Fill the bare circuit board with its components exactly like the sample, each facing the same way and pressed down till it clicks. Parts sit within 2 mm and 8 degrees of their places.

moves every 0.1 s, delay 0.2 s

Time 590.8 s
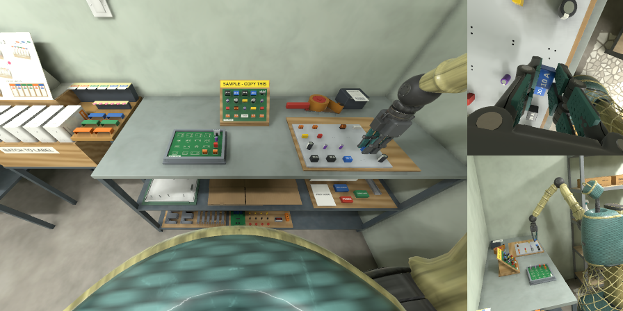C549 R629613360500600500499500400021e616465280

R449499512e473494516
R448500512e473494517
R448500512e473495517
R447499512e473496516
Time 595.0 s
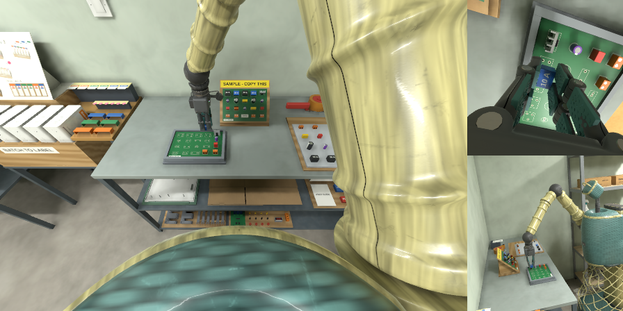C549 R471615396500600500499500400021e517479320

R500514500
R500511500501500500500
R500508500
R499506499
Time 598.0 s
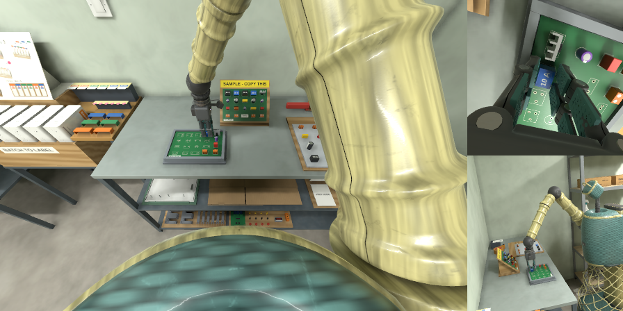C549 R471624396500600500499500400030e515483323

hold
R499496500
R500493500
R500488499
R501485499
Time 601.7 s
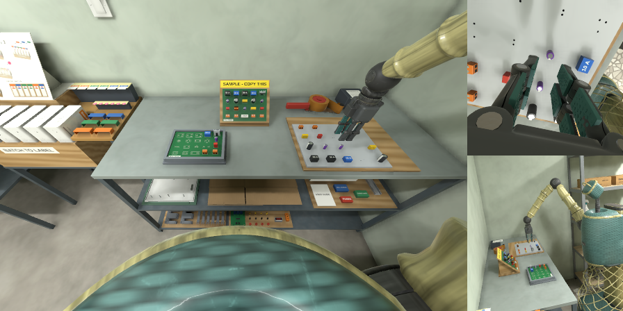C549 R619613376499600500499500400031e613469292

R507509499e503505505
R503508500e501504506
R500507500e500503505
R499504499
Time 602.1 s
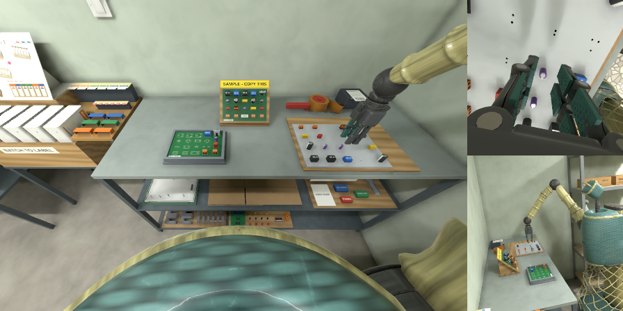C549 R624617375500600500499500400031e616471293

R499501499
R499499500
R499499501
hold
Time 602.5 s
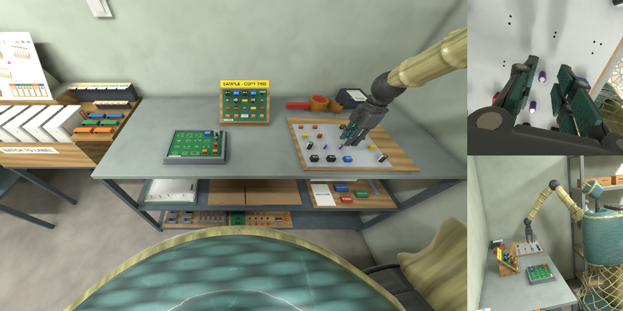C549 R624619375500600500499500400031e616472295

R499500500500500500494
R500505500
R500511500500499500500
R500514500
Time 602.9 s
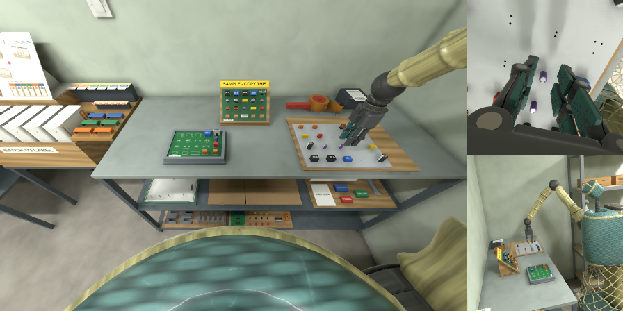C549 R624619376500600500499500400026e616473296

R500514500
R500510499
R500506499
hold
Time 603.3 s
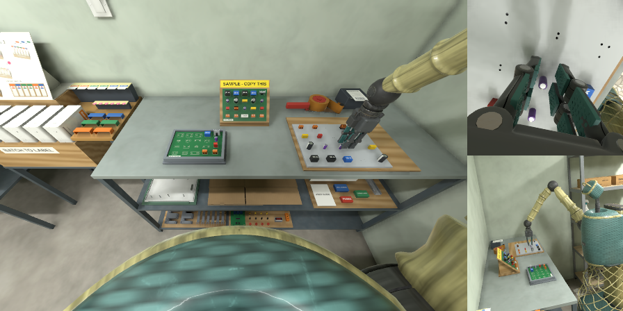C549 R624625376500600500500500400025e616475300

R499500500
R499499500500500500476
hold
hold
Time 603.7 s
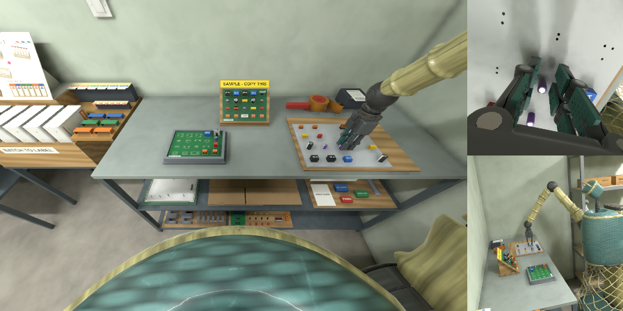C549 R624627376500600500500500400024e616476300

hold
hold
R500499500
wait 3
R500495499
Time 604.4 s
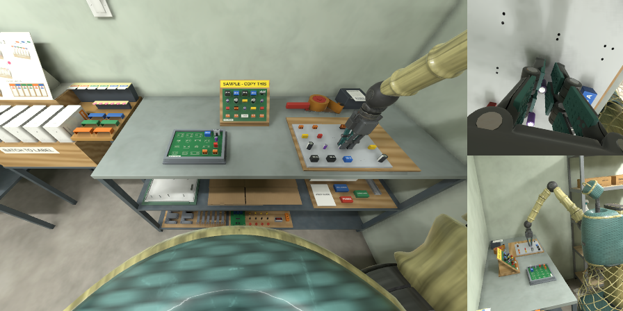C549 R624627376500600500500500400012e616476300

R499490499
R498484500e500494490
R496480500e499492488
R490477501e493489488
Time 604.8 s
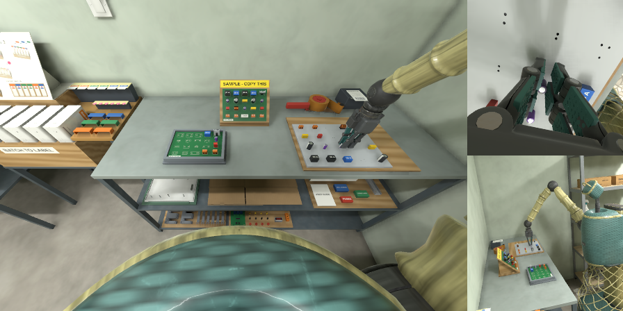C549 R624624375500600500500500400012e616475299

R483476501e488488489
R475478500e484487492
R466482499e480487496
R457489500e475488501
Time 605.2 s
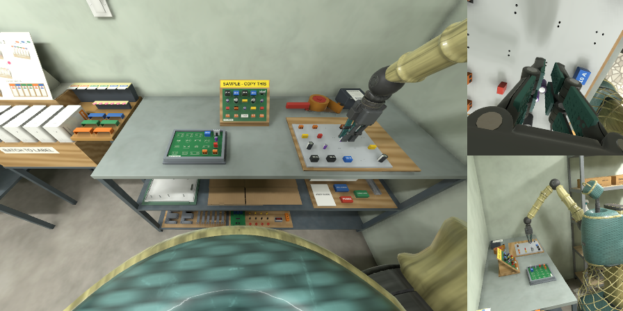C549 R619614376500600500500500400012e613470294

R451495501e472491506
R448498501e471492508
R446499500e470493509
R446500500e470494509
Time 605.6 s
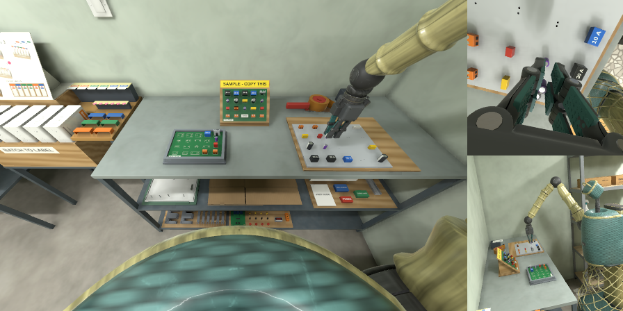C549 R596610376501600500500500400012e598464295

R445500501e470495509
R445500501e469496509
R445500501e469497508
R445500500e469498507
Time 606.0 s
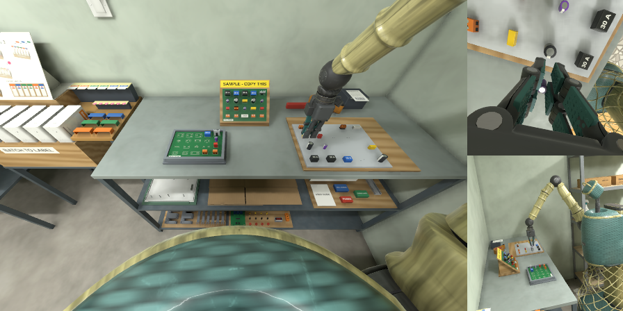C549 R573610376501600500500500400012e583461299

R446500500e469499507
R446500501e469499507
R446499501e468500506
R446499501e468501505
